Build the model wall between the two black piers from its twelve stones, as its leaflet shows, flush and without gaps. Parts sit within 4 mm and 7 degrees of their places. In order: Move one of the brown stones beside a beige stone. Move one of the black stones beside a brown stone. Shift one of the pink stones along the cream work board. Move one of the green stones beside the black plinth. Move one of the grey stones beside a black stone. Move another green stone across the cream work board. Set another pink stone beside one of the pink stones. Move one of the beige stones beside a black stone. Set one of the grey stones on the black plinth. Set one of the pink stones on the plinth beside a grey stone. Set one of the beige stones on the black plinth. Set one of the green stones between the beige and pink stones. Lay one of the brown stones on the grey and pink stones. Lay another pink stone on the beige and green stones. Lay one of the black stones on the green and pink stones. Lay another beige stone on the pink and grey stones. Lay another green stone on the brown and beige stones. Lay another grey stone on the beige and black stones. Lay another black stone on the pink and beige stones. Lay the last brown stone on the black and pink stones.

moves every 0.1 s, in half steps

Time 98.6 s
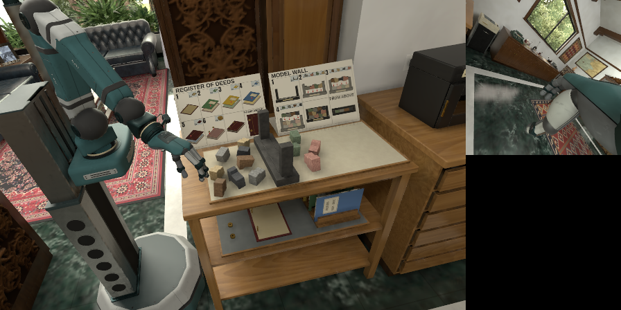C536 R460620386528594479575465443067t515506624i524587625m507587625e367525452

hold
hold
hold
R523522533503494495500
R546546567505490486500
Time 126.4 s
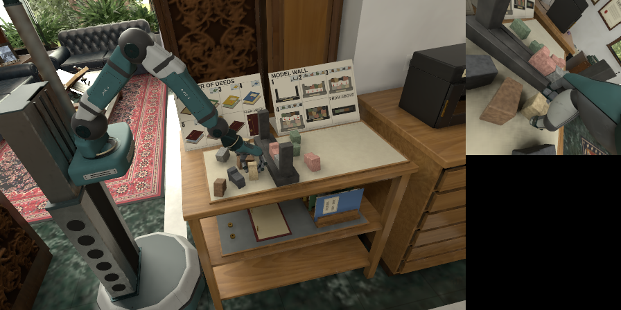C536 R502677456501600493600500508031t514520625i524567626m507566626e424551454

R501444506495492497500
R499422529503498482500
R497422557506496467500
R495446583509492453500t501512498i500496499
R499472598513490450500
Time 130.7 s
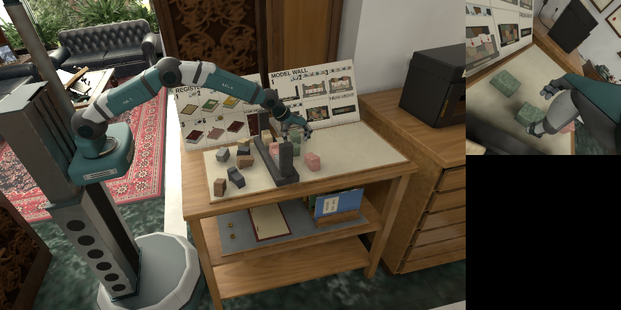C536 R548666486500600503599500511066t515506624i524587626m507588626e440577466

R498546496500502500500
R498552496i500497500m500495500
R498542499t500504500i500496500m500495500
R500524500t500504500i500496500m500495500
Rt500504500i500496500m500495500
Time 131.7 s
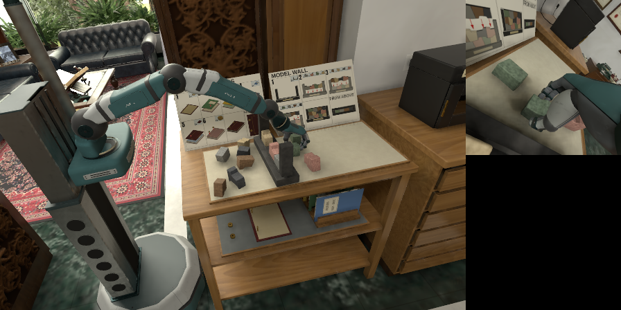C536 R548676485500600503600500510039t515518625i523575626m507571626e442582466

Rt500504500i500494500m500494500
Rt500500499i500494500m500499500
R500500500500500500500t500499500i500494500
Ri500493500
Rt500504500i500498499m500497499
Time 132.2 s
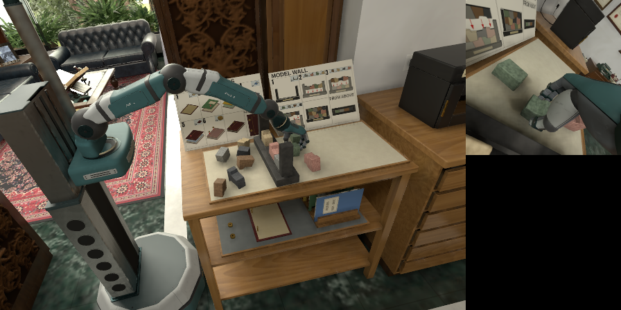C536 R548676485500600503600500510034t515518625i524566626m507568626e442582467

Rt501510499i500498499m500495499
Rt501514498i499497498m499494498
R500500500498498499500i499496499
R499502502490486497500t501513498i499494499m500493498
R499502504481472496500
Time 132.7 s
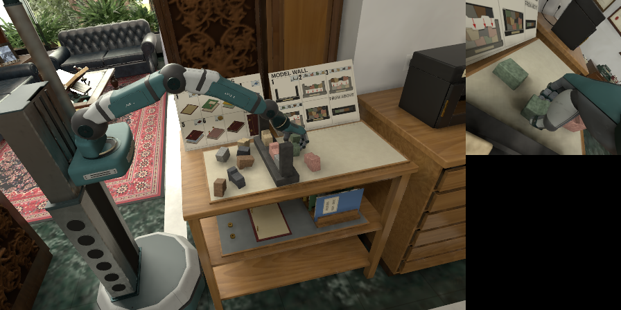C536 R548676485500600500599500514031t516520625i523567626m506567625e442582467

R498504506475464494500t500512498
R498500506475464494500
R498474503483478496500
R499444502496494499500
R497406500504504501500
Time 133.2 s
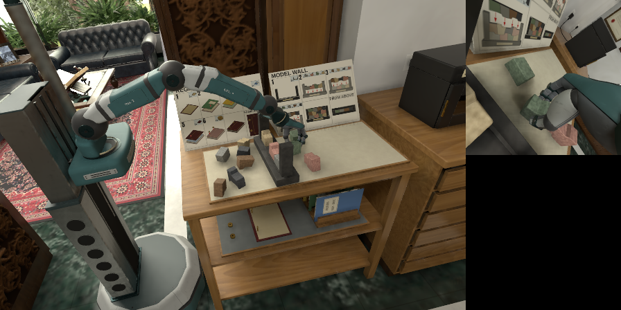C536 R547671486506599485594500535031t515520625i524566626m507566626e441579468

R490384500508510503500
R468384500510512503500
R442400498510514503500
R412440499510514503500
R397486500509512504500
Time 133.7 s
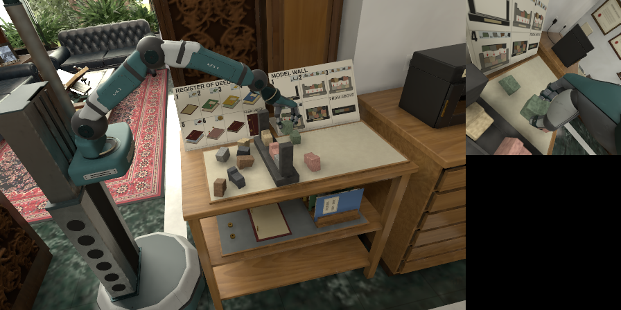C536 R536647486503600493597499525031t515520625i524566626m507566626e428557466

R414532500507508505500
R444556499505506503500
R474550499
R493526500
hold
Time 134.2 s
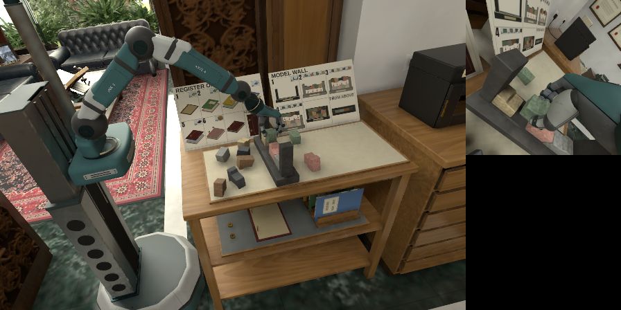C536 R523656486501600497598499521031t515520625i524566626m507566626e424552466

R500500500
hold
hold
R500512500
R500524500498498499500
R500532500
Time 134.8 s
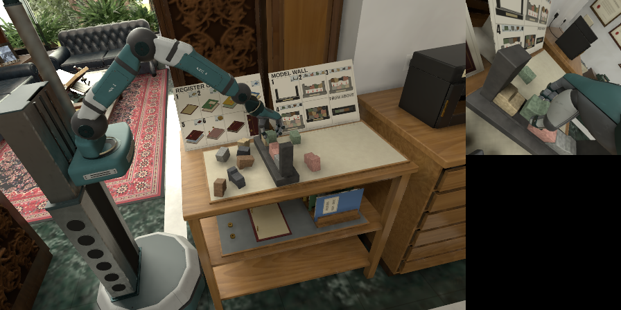C536 R523659486501600497598500521031t515520625i524566626m507566626e425554466

R500532500
R500528500
R500522500
R500518500
R500514500
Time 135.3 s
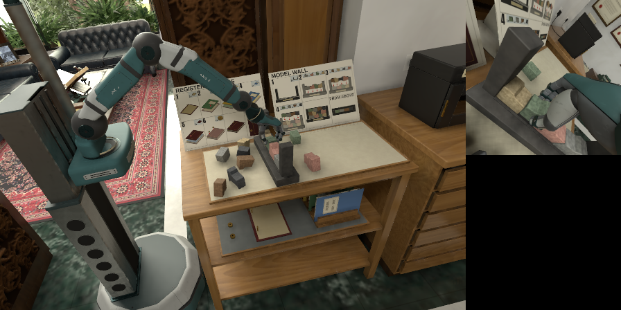C536 R523666486501600496598499522031t515520625i524566626m507566626e428557467

R500510500
R498508499
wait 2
R500504500
hold
Rt500509498i500496499m499495498
Rt500503500i500499500m500498500
R500500500t500499500i500501500m500501500
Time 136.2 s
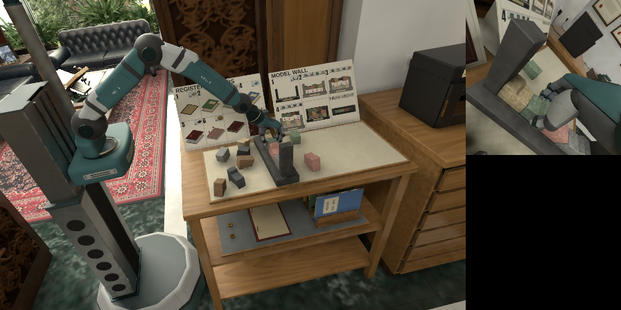C536 R523667486502600496598499522032t515519625i524566626m507566626e429558467

R498498499t500497500i500503500m500503500
R498490499t500495500i500505500m500505500
R498466499499498502500t500485499i500520499m500520499
R497442498492492504500t500488499m500519499
R485434490481478509500t500493499m500513499
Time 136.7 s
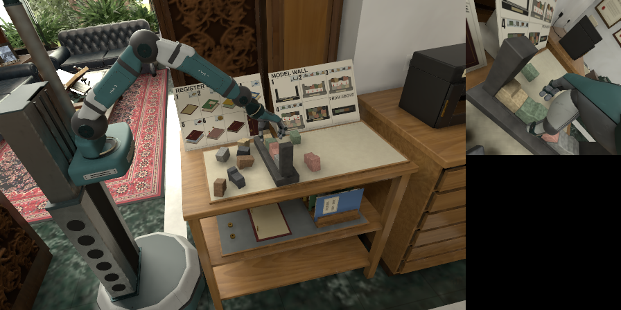C536 R522659485500600493597502526065t515506624i524586625m507586625e426555466

R472442480471462516500t500499500
R459460468464450523500
R451478462461440527500
R444492458461430531500i500499500
R442500457464424533500
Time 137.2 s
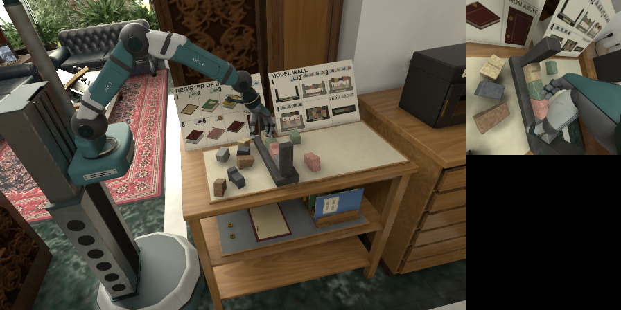C536 R512652477492592462574531560067t515506624i524588625m507588625e421549465

R445506456469422537500
R447508457473420537500
R447508457481418538500
R445508456487418540500
R445510453493418541500
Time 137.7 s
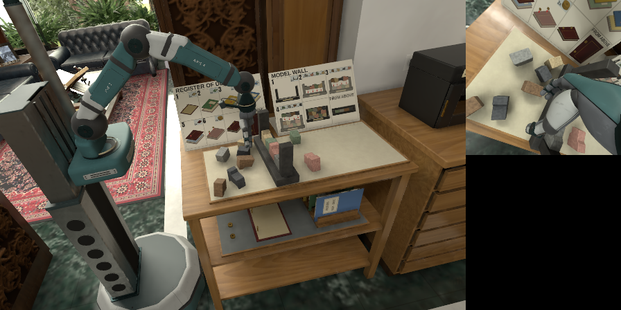C536 R498653465502580440505560580067t515506624i524587625m507588625e422550463

R445512453500418542500
R444512451507418542500
R442512447513420544500
R442512444520424544500
R441514441529428542500
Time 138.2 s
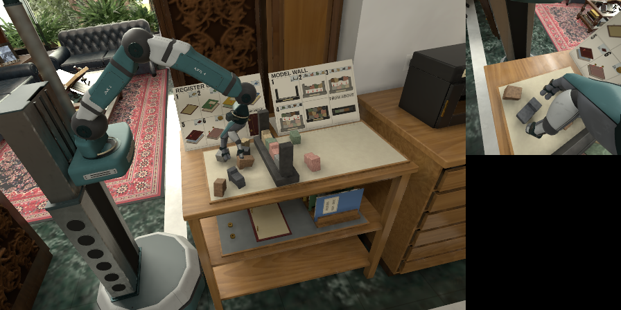C536 R482656450512589456427538557067t515506624i524587625m507588625e424552458

R441518438534436542500
R441522441538446537500
R448532446537458531500
R454538455531470525500
R473530473520484514500
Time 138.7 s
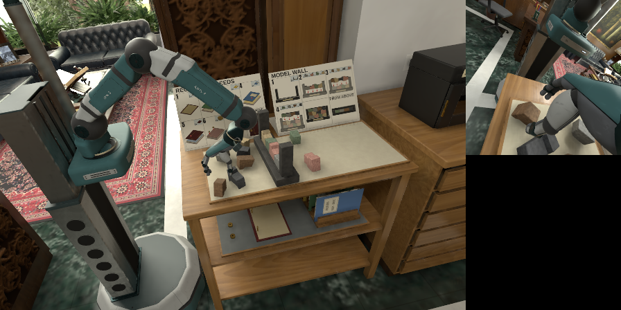C536 R469664437498599488404501528067t515506624i524587625m507588625e428556448

R489518492
R498508503
hold
hold
hold
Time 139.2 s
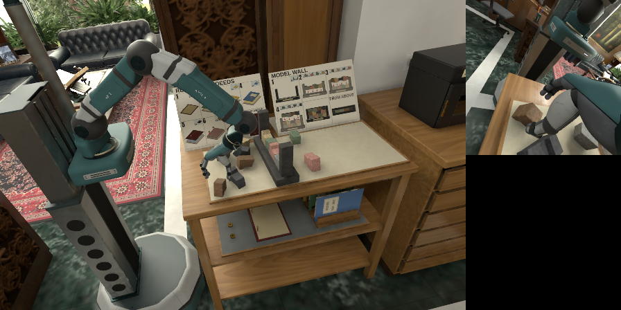C536 R468665437497599489404500527067t515506624i524587625m507588625e429558447

R500522500t500506500i500494500m500495500
R500544500
R503550500t500506500i500494500m500495500
R502540501t500505500i500495500m500495500
R500524500t500504500i500495500m500495500
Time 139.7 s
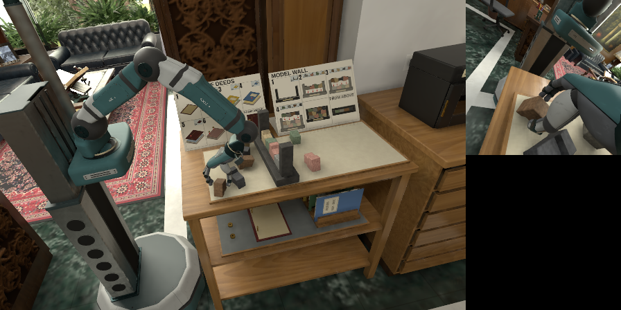C536 R468674437497599489404500527053t515513624i524580625m507582625e433563447

Rt500504500i500495500m500495500
Rt500504500i500495500m500495500
Rt500504500i500496500m500495500
Rt500504500i500496500m500495500
Rt500504500i500496500m500495500
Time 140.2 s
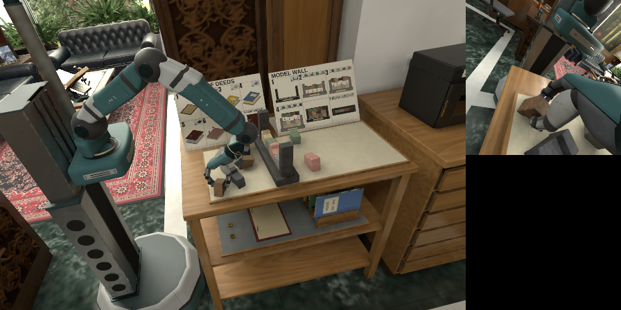C536 R468675437497599489404501527038t515519624i524572625m507573625e433563446

Rt500504500i500496500m500495500
Rt500504500i500496500m500495500
Rt500499500i500501500m500495500
Rt500502500i500499500m500499500
Rt500507499i500498500m499499499
Rt501512498i499495499m499497498
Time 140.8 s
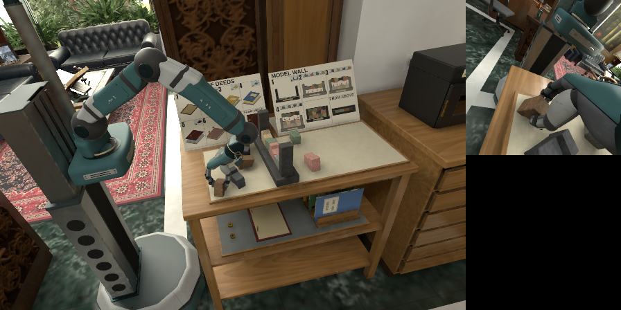C536 R468675437497599489404501527033t515521624i524569625m506569625e433563447

R500496500
R500474503497504498500t500511498i499494499m500494499
R505448506490510493500
R516436516479524485500
R529438525469536478500
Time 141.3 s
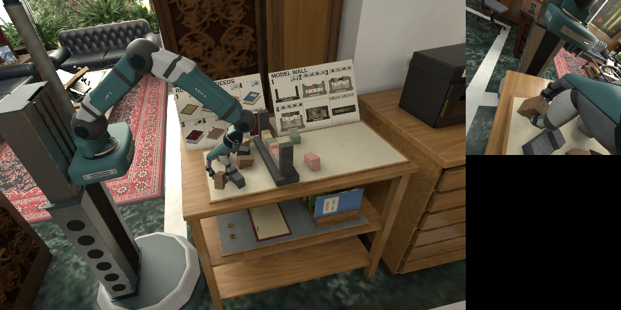C536 R471665439503598478408511537031t515522624i523569625m506569626e429557448

R540448533462550471500
R549456538464558464500
R552462537467566460500
R554468534473572459500
R557474531480578459500
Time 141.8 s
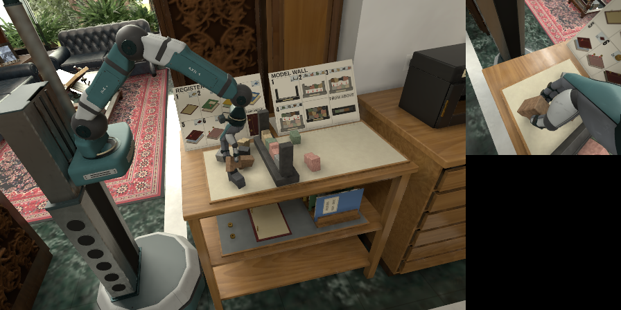C536 R484655447510584447451551571031t515522624i523569625m506569626e422549455

R556476528487580459500
R557478523493580458500
R559480520500580458500
R562482517507580459500
R561484514512580459500
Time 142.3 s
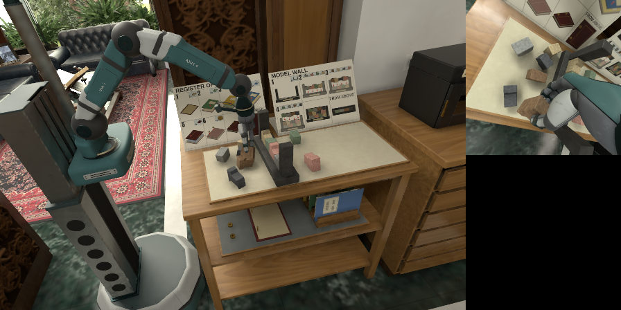C536 R499650453497581442528556578031t515522624i523569625m506569626e419546457

R562486510518580461500
R564488506522578462500
R566490503527576463500
R566494500529572462500
R566496498531566463500
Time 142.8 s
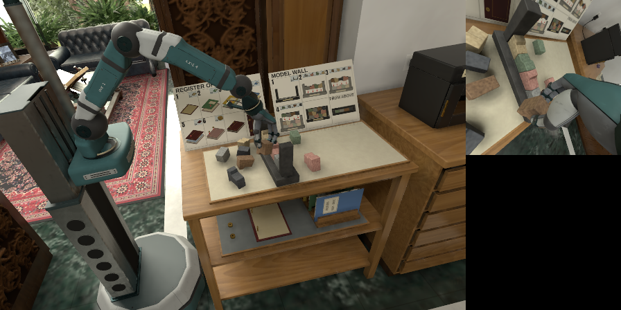C536 R514647455493593463583526550031t515522624i523569625m506569626e419546456

R564500496530556468500
R566506498526544474500
R560514498521532481500
R540514499513518489500
R516510499
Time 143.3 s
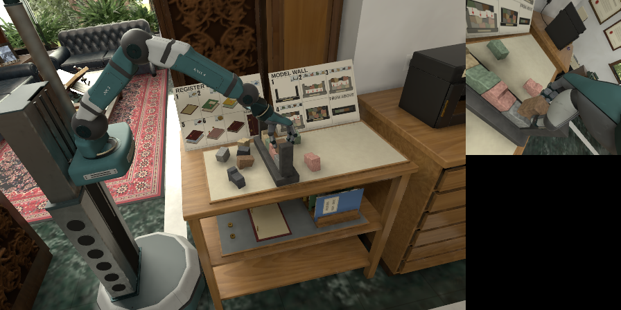C536 R529650456502599485598501519031t515522624i523569625m506569626e424552455

R501504498
hold
hold
R499508494500500497500
R499516492
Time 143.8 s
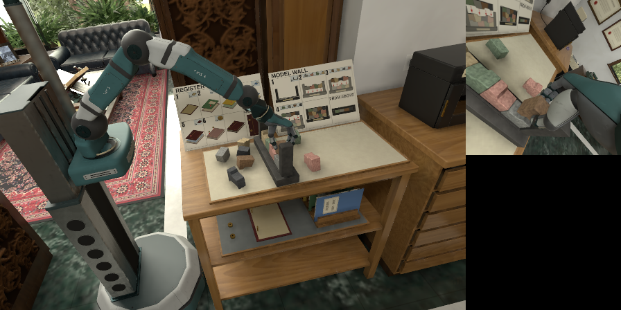C536 R529651455503599485598500519031t515522624i523569625m506569626e425552455

R499520492498498499500
R500516493
R501512496
R501510496500500500500
R500508497
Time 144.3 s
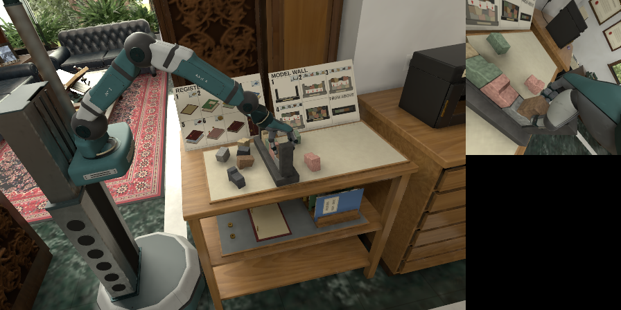C536 R530655454504599484598500520031t515522624i523569625m506569626e427554454

R500506497
R498504499
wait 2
Rt501505499i500497499m500497499
R500502497t501500500i500499500m500499500
R500498497t500498500i500502500m500502500
R500492500t500496500i500504500m500504500
R502470504t500490500i500512500m500512500
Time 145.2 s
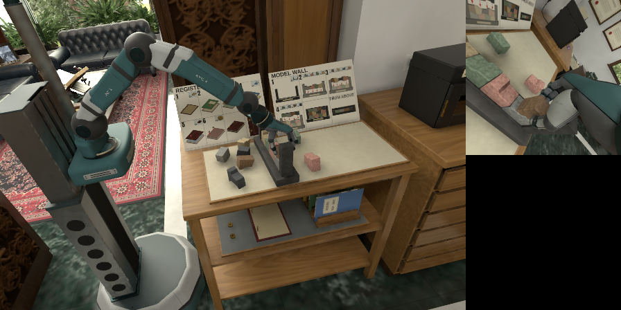C536 R530655454504599484598500520036t515520624i524571625m506571626e426554454

R509450511500498500500t500485500i500517500m500517499
R536450526500494500500t500489500i500513500
R567464538500492500500m500506500
R587496540497492500500
R593524532498492499500
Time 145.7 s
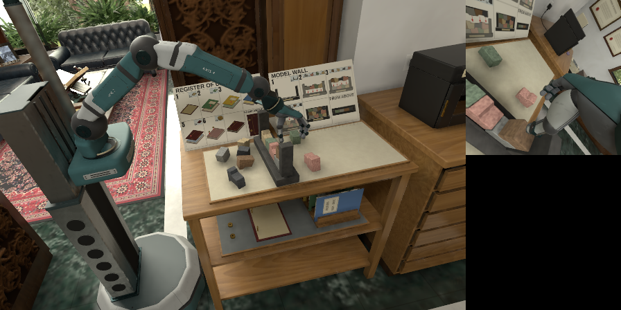C536 R541646460504598483597500524066t515506624i524587626m507587626e431559457

R589548519498494499500
R583564510
R564570504500498497500
R544566500
R523544499
